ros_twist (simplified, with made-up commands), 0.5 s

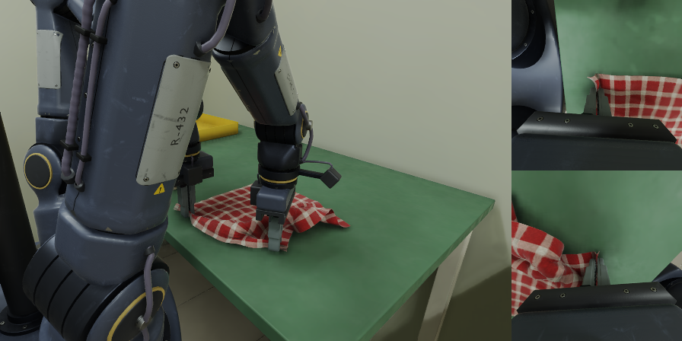R 351 -139 13, 1 0 -100, -77 -64 -1, 2. L 264 59 13, 1 0 -100, 100 8 1, 2. Base. Camera 39 -515 340, 54 76 -36, 82 -57 3

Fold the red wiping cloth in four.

right_twist: {linear: {x: 0.010, y: -0.007, z: 0.037}, angular: {x: 0.01, y: -0.03, z: -0.18}}
right_gripper: {position: 0.000}
left_twist: {linear: {x: 0.020, y: 0.002, z: 0.037}, angular: {x: 0.00, y: -0.02, z: 0.00}}
left_gripper: {position: 0.000}
cmd_vel: {linear: {x: 0.000, y: 0.000}, angular: {z: 0.000}}
